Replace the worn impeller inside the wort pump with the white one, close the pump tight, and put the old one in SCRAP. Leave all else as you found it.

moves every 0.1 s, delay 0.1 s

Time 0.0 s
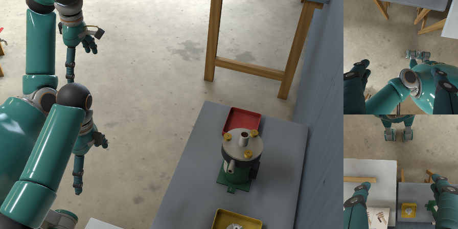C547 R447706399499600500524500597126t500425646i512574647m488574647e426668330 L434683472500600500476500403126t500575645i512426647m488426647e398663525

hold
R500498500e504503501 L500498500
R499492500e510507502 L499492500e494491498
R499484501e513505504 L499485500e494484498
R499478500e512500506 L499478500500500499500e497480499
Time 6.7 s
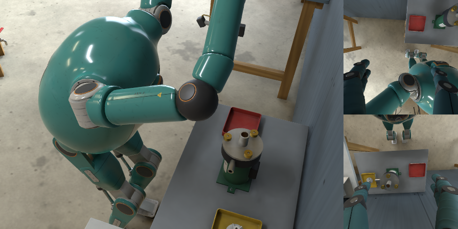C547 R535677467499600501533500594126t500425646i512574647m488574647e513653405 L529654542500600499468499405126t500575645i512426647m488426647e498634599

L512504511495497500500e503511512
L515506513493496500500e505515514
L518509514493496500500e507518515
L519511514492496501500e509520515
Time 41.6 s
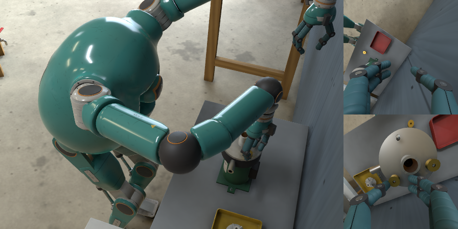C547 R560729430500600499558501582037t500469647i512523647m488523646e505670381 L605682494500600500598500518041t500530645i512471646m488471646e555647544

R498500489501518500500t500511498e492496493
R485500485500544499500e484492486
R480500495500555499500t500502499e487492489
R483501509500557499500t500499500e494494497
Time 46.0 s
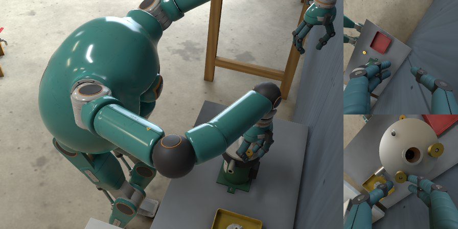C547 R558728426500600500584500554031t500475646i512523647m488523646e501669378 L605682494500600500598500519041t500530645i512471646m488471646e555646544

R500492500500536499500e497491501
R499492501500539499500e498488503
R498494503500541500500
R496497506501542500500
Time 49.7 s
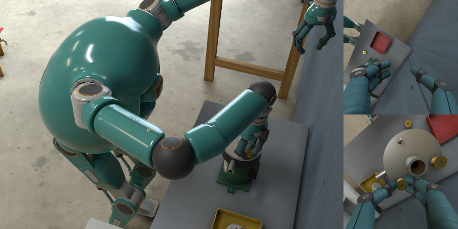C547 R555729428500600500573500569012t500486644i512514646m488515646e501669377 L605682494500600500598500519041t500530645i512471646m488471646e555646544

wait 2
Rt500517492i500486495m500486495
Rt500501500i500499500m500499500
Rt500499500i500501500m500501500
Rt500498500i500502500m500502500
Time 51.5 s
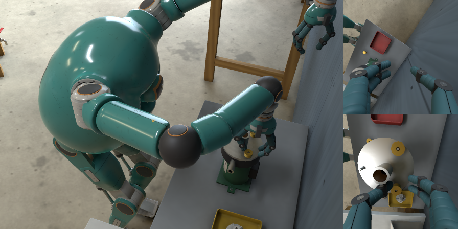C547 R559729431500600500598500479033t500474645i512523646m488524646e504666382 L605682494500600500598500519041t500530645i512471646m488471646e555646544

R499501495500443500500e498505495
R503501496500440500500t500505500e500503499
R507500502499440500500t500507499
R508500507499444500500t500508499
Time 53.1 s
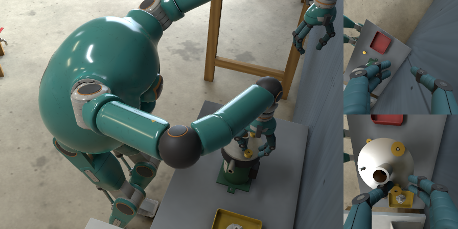C547 R559729431499600500598501478032t500475645i512523646m488524646e504666382 L605682494500600500598500519041t500530645i512471646m488471646e555647544

R499500495499443500500e498505496
R503500496500440500500e500503499
R506500501500440500500t500506499
R508501507500443500500t500508499
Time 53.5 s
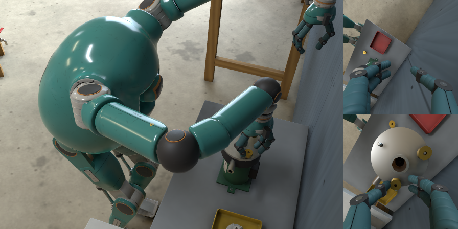C547 R558729430500600500586500551036t500470646i512523646m488524646e503668380 L605682494500600500598500519041t500530645i512471646m488471646e555647544

R510500504500462500500t500509499
R509500498500487500500t500511498
R498500490500518500500t500510498
R485500485500544499500e484492486
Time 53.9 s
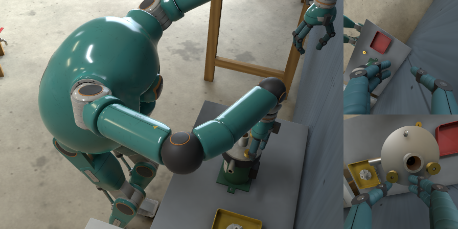C547 R562729430500600500548500588032t500475646i512523646m488524646e505671382 L605682494500600500598500519041t500530645i512471646m488471646e555647544

R480500494500555499500e485490488
R483500509501557499500e494492497
R497500516501558500500t500496500e505493507
R511500515500557500500t500495501e513494514
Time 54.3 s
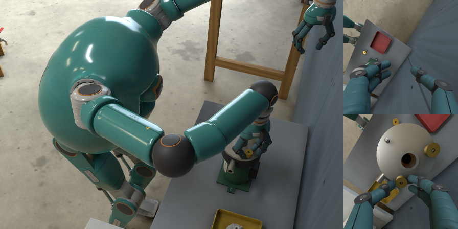C547 R555729428500600500594500533026t500481645i512523646m488524646e501668378 L605682494500600500598500519041t500530645i512471646m488471646e555646544

R514501506500539500500e511498511
R510500494e502500502
R503499492500483500500e497502497
R497500494500457500500e497504495
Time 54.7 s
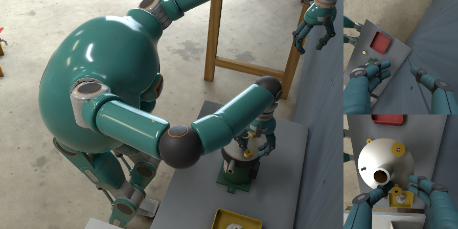C547 R560729431499600500597501478032t500475646i512523646m488524646e504666382 L605682494500600500598500519041t500530645i512471646m488471646e555646544

R498500495499444500500e497505494
R503500496499441500500t500505499e499505498
R506500501500440500500
R508500507500441500500t500508498
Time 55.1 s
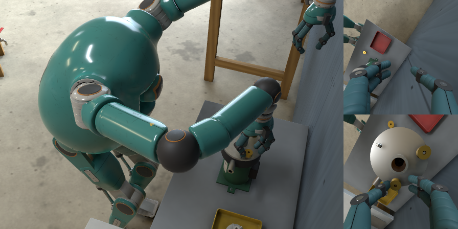C547 R558729430500600499587501548036t500470647i512523646m488524646e503668380 L605682494500600500598500519041t500530645i512471646m488471646e555647544

R509501505500459500500t500509498
R510500498t500511497
R500500490500515500500t500511497e494496495
R486500485500542499500e484493486
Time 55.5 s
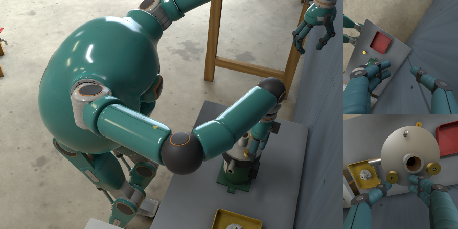C547 R562729430500600500548500588032t500475645i512523646m488524646e506671381 L605682494500600500598500519041t500530645i512471646m488471646e555647544

R480499493501554499500t500500501e485492487
R482500508501557499500t500498501e493493496
R495500516500557500500t500496501e505493507
R510500516500558500500t500496501e513494514
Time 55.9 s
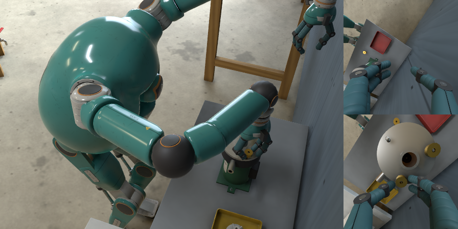C547 R555729428500600500594500535027t500479645i512523646m488524646e501668378 L605682494500600500598500519041t500530645i512471646m488471646e555647544

R515501507500541500500e511497512
R511500495500517500500e503500503
R503499492500487500500e498502498
R497500494500459500500e496504494
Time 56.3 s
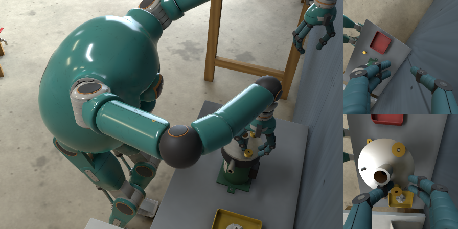C547 R560729431499600500597500478032t500475646i512523646m488524646e504666382 L605682494500600500598500519041t500530645i512471646m488471646e555646544

R498500495500444500500e497505495
R502500496500440500500t500504499e500505497
R506500500500440500500t500506498
R508500506500441500500t500508498
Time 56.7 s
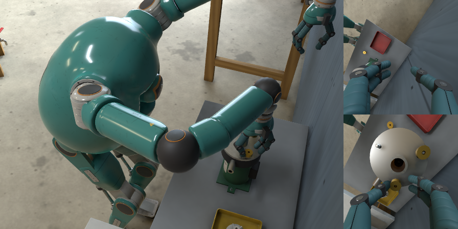C547 R558729430499600500588501547036t500470646i512523646m488524646e503668380 L605682494500600500598500519041t500530645i512471646m488471646e555647544

R509501505500457500500t500509498
R510500499t500511498
R500500491500512499500t500511498
R487500485500539499500t500506499e485492487
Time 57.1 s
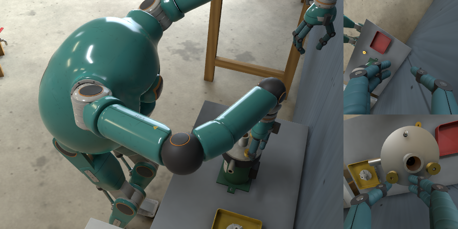C547 R562729430500600500548500588031t500475645i512523646m488524646e506671381 L605682494500600500598500519041t500530645i512471646m488471646e555647544

R485500486500536500500t500499500
R493499494500517500500
R499500500500504500500t500496501
R501500501t500497501
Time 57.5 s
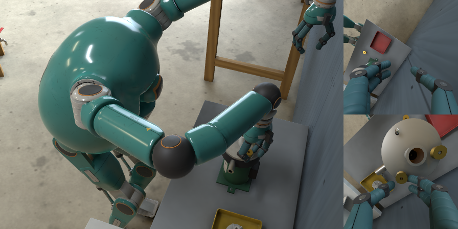C547 R558729425500600500579500561028t500479645i512523646m488524646e501669377 L605682494500600500598500519041t500530645i512471646m488471646e555647544

R500500500500501500500
R495500505500516500500
R489500512500539500500t500499500
R495500516500553499500e503492507
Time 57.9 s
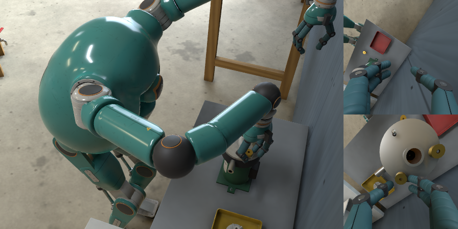C547 R557729426500600500585500552031t500476645i512523646m488524646e501669378 L605682494500600500598500519041t500530645i512471646m488471646e555647544

R509500516501557499500e510492513
R515500508501543500500
R511501496500520500500
R503500492500489500500
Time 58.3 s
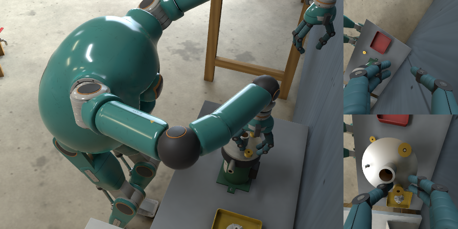C547 R559729432500600500598500481031t500475645i512523646m488524646e504666382 L605682494500600500598500519041t500530645i512471646m488471646e555646544

R497499494500461500500
R497500494499446500500e497504494
R502500495500441500500t500504499e498504498
R506500497499440500500t500506499e504506502
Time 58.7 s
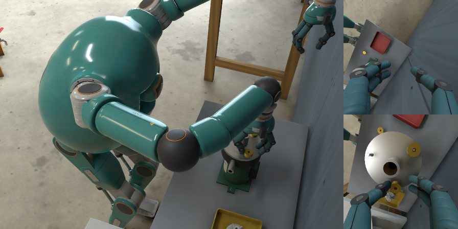C547 R558729431500600500597500524036t500471646i512523646m488524646e503668380 L605682494500600500598500519041t500530645i512471646m488471646e555647544

R508500505499440500500t500508498e507507505
R509500506500455500500t500510498e508507506
R511499500500478500500t500511498e503502503
R502500492500509500500t500512498
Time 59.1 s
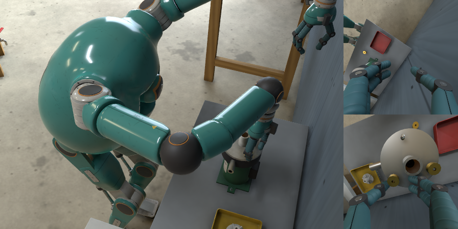C547 R561729430500600499551501586037t500470646i512523646m488524646e505671381 L605682494500600500598500519041t500530645i512471646m488471646e555647544

R488500486500537499500t500508498
R481500491501552499500e484493486
R481500505501557499500t500501499e491490494
R492500514500557500500t500498500e502492504
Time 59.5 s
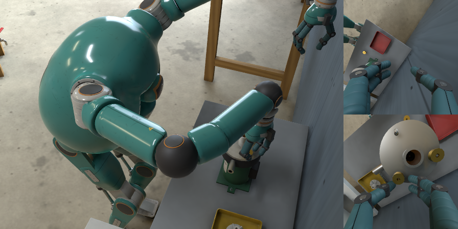C547 R558729427500600500582500557026t500481644i512523646m488524646e501669378 L605682494500600500598500519041t500530645i512471646m488471646e555647544

R507500516500558500500t500496501e511494512
R515500509500546500500t500495501e512497513
R512500497500522499500t500496501e504499506
R504500492500492500500e498500498
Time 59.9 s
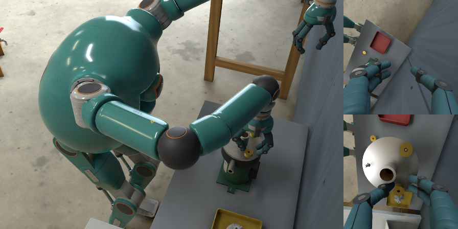C547 R558729432500600500598500482029t500478645i512523646m488524646e504666382 L605682494500600500598500519041t500530645i512471646m488471646e555646544

R498499494500464500500
R497500493499446500500t500501500
R500501493500441500500
R505500496499439500500t500505499e502506500
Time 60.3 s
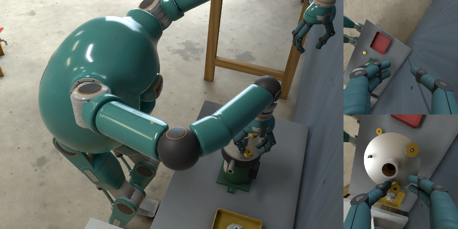C547 R558728431500600500598500522035t500471646i512523646m488524646e504668381 L605682495500600500598500519041t500530645i512471646m488471646e555647544

R508500504500439500500t500507499e507503506
R510499506500453500500t500509499e508504507
R510499501500476500500t500510498
R503499493500506500500t500511498
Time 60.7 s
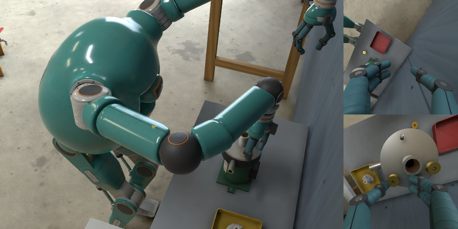C547 R560729430500600500552500586037t500469647i512523646m488524646e505670381 L605682494500600500598500519041t500530645i512471646m488471646e555647544

R490500485500535499500t500509498
R482500489500551499500e484493486
R481500504500556499500t500501499e491491494
R490500514500557499500t500496500e501492503
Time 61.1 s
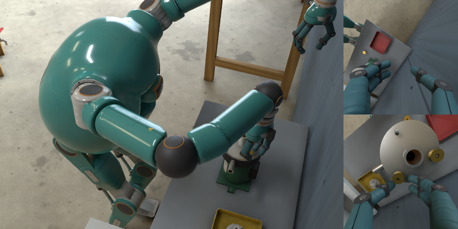C547 R558729426500600500581500559026t500481645i512523646m488524646e501669378 L605682494500600500598500519041t500530645i512471646m488471646e555647544

R506500516501557500500t500495501e510493512
R515500510501548500500e512496514
R512500499500525500500e506499506
R505500492500496500500e499502499
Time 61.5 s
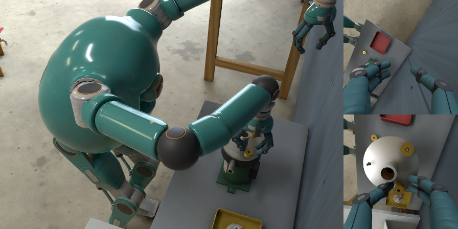C547 R558728432500600500599500483030t500477645i512523646m488524646e504666381 L605682494500600500598500519041t500530645i512471646m488471646e555646544

R499499493500466500500t500499500e496504494
R497500494499448500500e497504495
R500500494500441500500t500504499e499504497
R505500497499439500500
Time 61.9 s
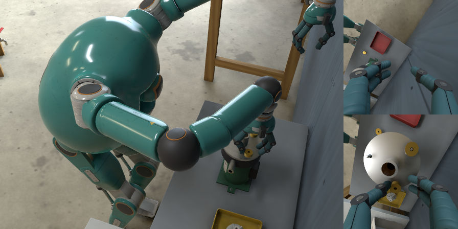C547 R558728431500600500598500519036t500471646i512523646m488524646e504668381 L605682495500600500598500519041t500530645i512471646m488471646e555647544

R508500504500439500500t500507499
R510500506500451500500t500509498
R510500501500474500500t500511498
R504499493500502500500t500512497
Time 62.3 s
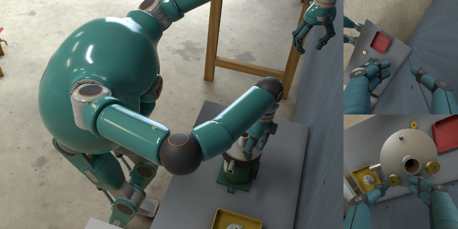C547 R560729430500600500553501585038t500469647i512523646m488524646e505671381 L605682494500600500598500518041t500530645i512471646m488471646e555647544

R491500486500532499500t500509498e488495489
R482500489500551499500e484490487
R481499502501557499500t500502500e489491492
R489500513501557499500t500498501e500493502
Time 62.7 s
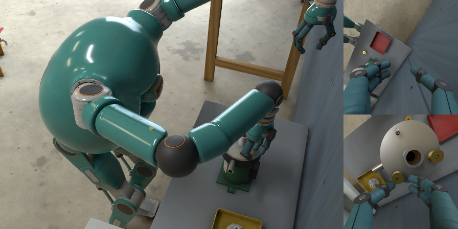C547 R558728427500600499579500561026t500481644i512523646m488524646e502669378 L605682494500600500598500519041t500530645i512471646m488471646e555647544

R504500516500558500500t500495501e510494511
R514500511500549500500t500495501e513495514
R513501500500527500500e507499507
R506500493500499500500
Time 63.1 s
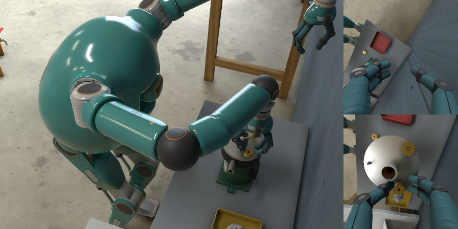C547 R558728432500600499599500484029t500477645i512523646m488524646e504667381 L605682494500600500598500519041t500530645i512471646m488471646e555646544

R499500493500469500500t500499500
R497500494500449500500e496504494
R500500494500441500500t500503499e497503496
R504500496499440500500t500505499
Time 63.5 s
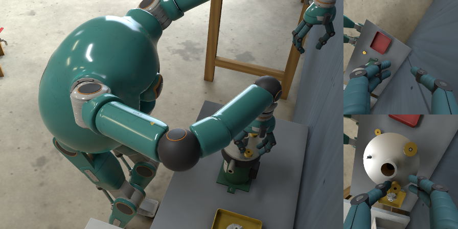C547 R558728431500600500598500518035t500471646i512523646m488524646e504668381 L605682495500600500598500519041t500530645i512471646m488471646e555646544

R507500503499440500500t500507499
R510500506500449500500t500509498
R510500501500471500500t500511498
R508500495500498500500t500513497
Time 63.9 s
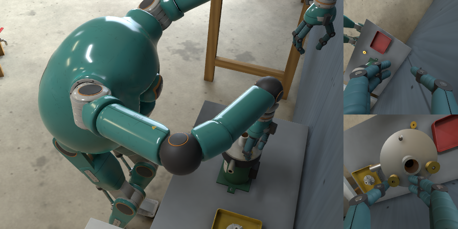C547 R560728430500600499554501584038t500468647i512523646m488524646e505671381 L605682494500600500598500518041t500530645i512471646m488471646e555646544

R501501489500523500500t500510498e494496495
R494501486500540499500t500505499e490495491
R489500487500547499500t500500501e487493489
R487500492500547499500t500495501e489493491
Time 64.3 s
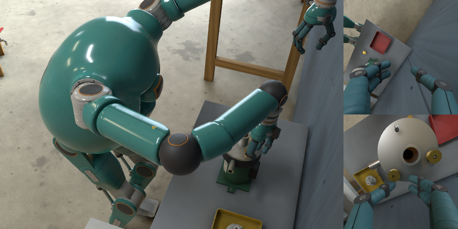C547 R561729427500600500573500568025t500481644i512523646m488524646e504670380 L605682494500600500598500519041t500530645i512471646m488471646e555647544

R487500498501548499500t500494501e490495493
R489500503501548500500e494495496
R492500507500548500500e498493501 Le499498500
R496501509500548500500e500493503
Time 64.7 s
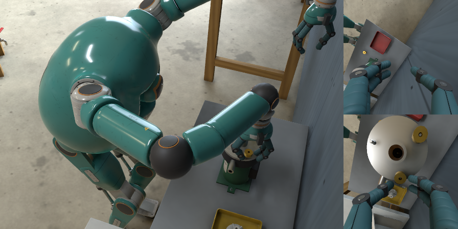C547 R556729425500600500600500503030t500476645i512523646m488524646e499668376 L605682494500600500598500519041t500530645i512471646m488471646e555646544

R500501509500547500500e503495505
R503499507500541499500e503495505
R502499503500522499500
R501500501
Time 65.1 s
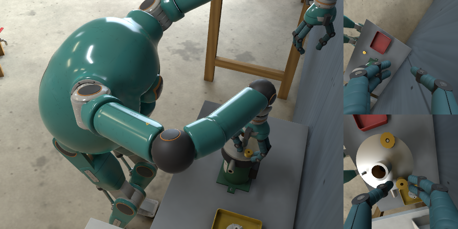C547 R555729429500600499580500440031t500476645i512523646m488524646e500665379 L605682494500600500598500519041t500530645i512471646m488471646e555647544

hold
R500500500
Rt500506500i500494500m500494500
R499500500500501500500t500511500i500488500m500489500
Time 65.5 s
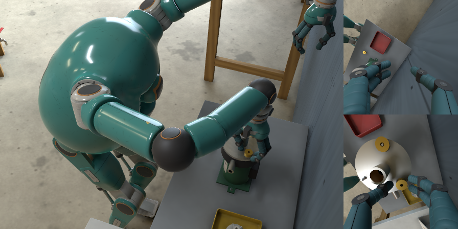C547 R555729429500600500576499435031t500476645i512523646m488524646e501665379 L605682494500600500598500519041t500530645i512471646m488471646e555647544

Rt500511500m500489500
Rt500503499i500497499m500497499
Rt500509495i500492496m500494497
Rt500514492i500489494m500491495
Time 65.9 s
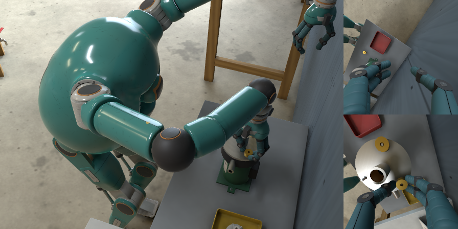C547 R555729429500600500576499435017t500483646i512517647m488517647e500665379 L605682494500600500598500519041t500530645i512471646m488471646e555647544

Rt500513494m500491496
Rt500514495i500487496m500490497
R500499500500491500500t500514495
R500499500500472501500
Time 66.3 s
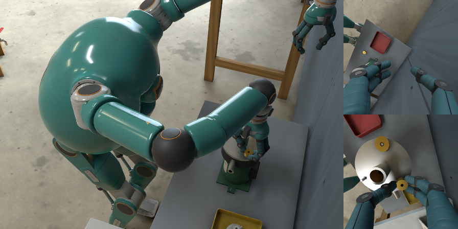C547 R555729429500600499577499436014t500485644i512516646m488516646e500665379 L605682494500600500598500519041t500530645i512471646m488471646e555647544

R500499500500456501500
R500499500500450500500t500515493i500487495m500489496e501504499
R500500500500449500500t500517492i500484494m500489496
R501500502500448501500t500519491i500480492m500490496
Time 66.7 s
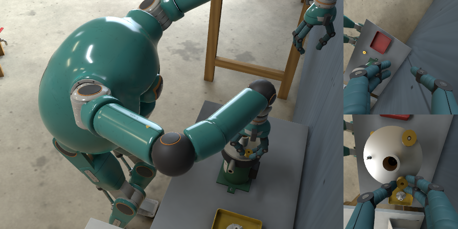C547 R555729428500600499600500494012t500485644i512518647m488511645e500667378 L605681494500600500598499518041t500530645i512471646m488471646e555646544

R500499504500448501500t500519491i500478491m500493497e502505500
R500500501500504500500t500520490i500474490
Ri500473489m500498499
hold
